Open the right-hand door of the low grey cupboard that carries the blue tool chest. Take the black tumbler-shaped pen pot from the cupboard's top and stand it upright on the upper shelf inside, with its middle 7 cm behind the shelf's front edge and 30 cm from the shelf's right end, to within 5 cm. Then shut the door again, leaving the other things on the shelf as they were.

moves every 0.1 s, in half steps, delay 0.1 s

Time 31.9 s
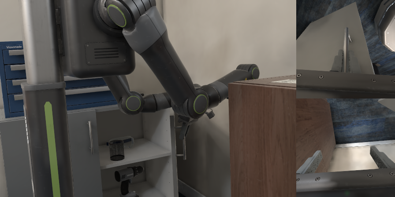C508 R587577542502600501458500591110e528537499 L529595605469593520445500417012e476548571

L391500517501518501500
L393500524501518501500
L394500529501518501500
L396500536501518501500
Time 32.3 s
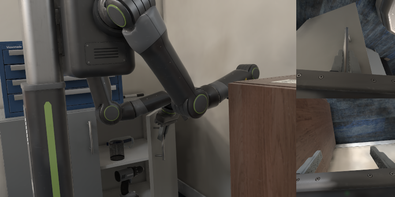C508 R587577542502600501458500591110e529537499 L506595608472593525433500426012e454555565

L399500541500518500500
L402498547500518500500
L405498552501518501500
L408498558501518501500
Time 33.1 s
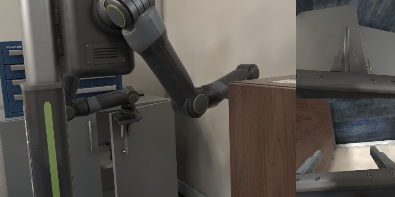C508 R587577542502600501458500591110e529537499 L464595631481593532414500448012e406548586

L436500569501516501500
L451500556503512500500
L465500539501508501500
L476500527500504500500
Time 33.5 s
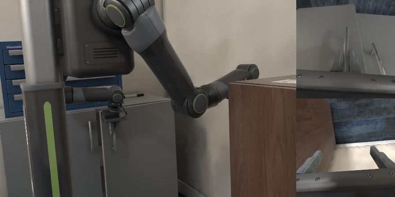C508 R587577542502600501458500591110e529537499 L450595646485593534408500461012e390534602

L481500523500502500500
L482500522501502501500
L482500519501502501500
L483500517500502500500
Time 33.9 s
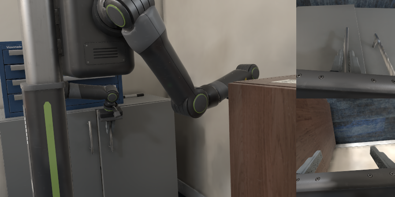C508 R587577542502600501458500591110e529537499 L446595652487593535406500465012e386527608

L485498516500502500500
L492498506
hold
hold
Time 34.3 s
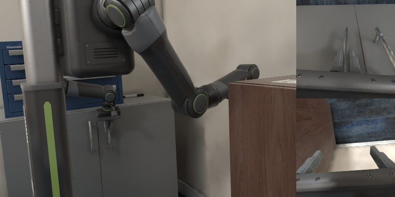C508 R588577542502600501458500591110e529537498 L444595656488593535405500468012e385523611

R499498499
L494498500503500500521
hold
R499498499
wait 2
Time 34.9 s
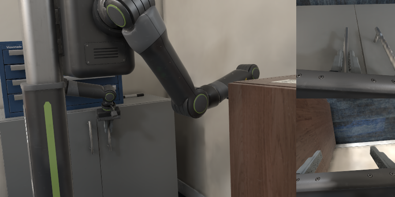C508 R587577542502600501458500591110e529537499 L443595656488593535405500468020e385523611

hold
R500500497 L503498494
L510496476
L515494456500498500520
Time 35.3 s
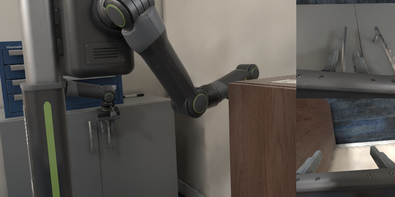C508 R587577542502600501458500591110e529537499 L443595656488593536405500468033e384523611

L522494440
L529496430500500500540
L534498424500500500540
L534500424500500500540
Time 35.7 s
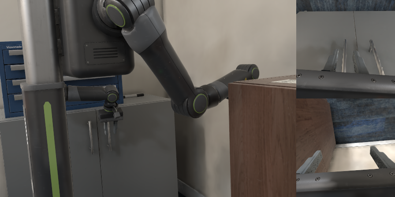C508 R587577542502600501458500591110e529537499 L449594642488593536406500467035e386531601

L529500436500500500540
L522498454500500500540
L511498477500500500539
L503500491
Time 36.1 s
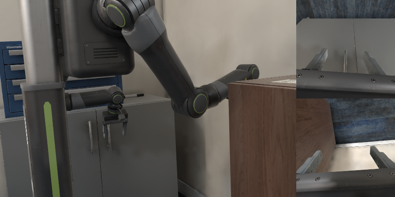C508 R587577542502600501458500591110e529537499 L455594630488593535406500467088e392542585

L499500499
R500498497
hold
hold
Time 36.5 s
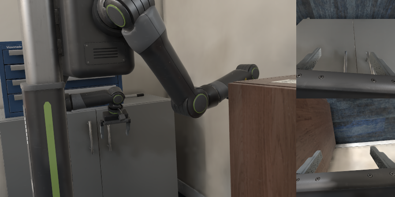C508 R587577542502600501458500591110e529537499 L455594630488593535406500467110e393542584

hold
hold
hold
L500500497
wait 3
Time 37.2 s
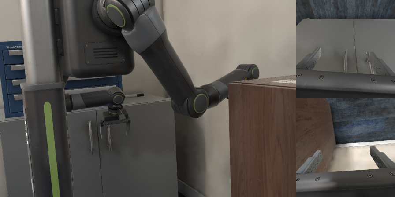C508 R587577542502600501458500591110e529537499 L455595629488593535406500467110e393542584

hold
hold
hold
hold
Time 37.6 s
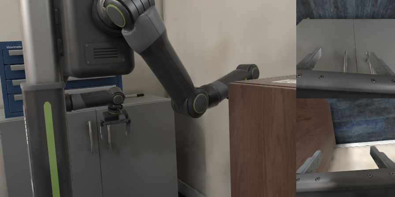C508 R587577542502600501458500591110e529537499 L455595629488593535406500467110e393542584

hold
hold
hold
hold
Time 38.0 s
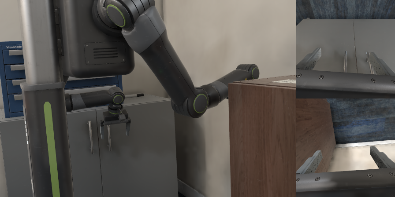C508 R587577542502600501458500591110e529537499 L455595629488593535406500467110e393542584

done
